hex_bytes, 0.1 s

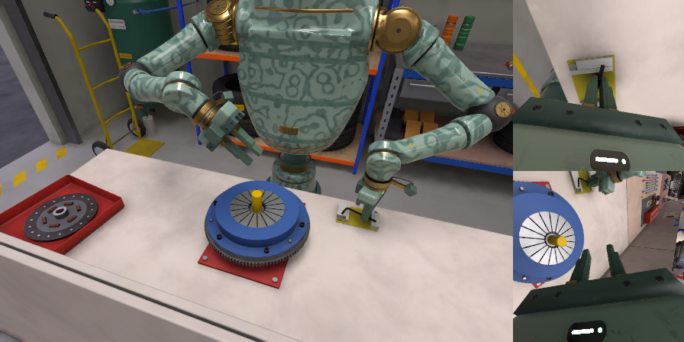R -14 372 553, 74 62 -27, 59 -78 -20, 30. L 318 618 595, 1 100 0, -64 1 -77, 6. Base. Camera 642, -1 60 80, 100 1 0

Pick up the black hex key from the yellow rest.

800800800800800800BA27E482275C7F97E07E8FFF800800800
